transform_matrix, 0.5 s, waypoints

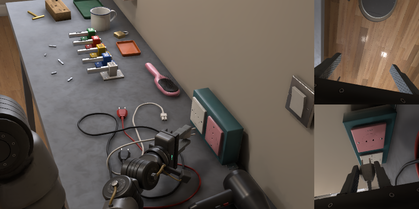R 388 -746 907, 55 -83 -4, -7 0 -100, 33. L 453 -61 1230, 0 0 -100, 0 100 0, 110. Camera -533 -264 1699, 76 -32 -56, -36 -93 5
right matrix: -0.830 -0.072 0.554 0.388 -0.555 0.004 -0.832 -0.746 0.058 -0.997 -0.044 0.907; gripper: 0.033
left matrix: -1.000 0.001 0.000 0.453 0.001 1.000 0.001 -0.061 0.000 0.001 -1.000 1.230; gripper: 0.110

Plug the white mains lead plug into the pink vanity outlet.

right matrix: -0.866 -0.002 0.501 0.379 -0.501 0.012 -0.865 -0.779 -0.005 -1.000 -0.011 0.886; gripper: 0.000
left matrix: -1.000 0.000 0.000 0.453 0.000 1.000 0.001 -0.062 0.000 0.001 -1.000 1.230
